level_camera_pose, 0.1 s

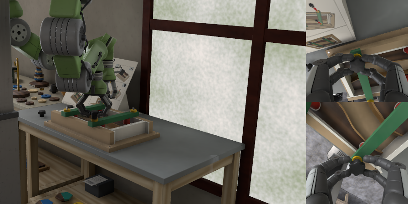R -210 448 1518, 0 100 0, 100 0 -1, 26, tips 18 -21 131, 18 21 130, -18 21 130, -18 -22 130. L -196 444 1797, 0 100 0, 50 0 -87, 15, tips 18 16 129, 18 -14 129, -18 -14 129, -18 15 130. Base. Camera 1333, 1 24 97, 100 -4 0
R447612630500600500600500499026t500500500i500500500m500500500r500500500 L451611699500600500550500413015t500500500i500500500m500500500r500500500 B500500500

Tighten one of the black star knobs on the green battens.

R447612630500600500600500500018t500502500i500497500m500497500r500503500 L451611699500600500550500413000t501495497i501512493m501511494r501486493
